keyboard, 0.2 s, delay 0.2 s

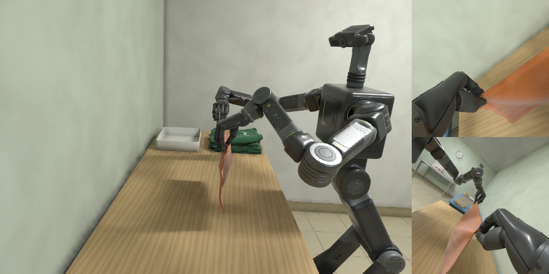R 102 357 1425, -4 82 -56, -7 -57 -82, 0, tips 16 48 121, 16 60 125, 4 56 124, -12 53 122, -28 55 109. L 79 351 1051, -15 99 0, 99 15 -4, 0, tips 15 -40 125, 21 -52 126, 6 -49 126, -13 -47 121, -28 -49 109. Base. Camera 678, 1 29 96, 100 -5 0

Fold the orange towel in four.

R> a2 f22 i1 L> a2 f20 l1
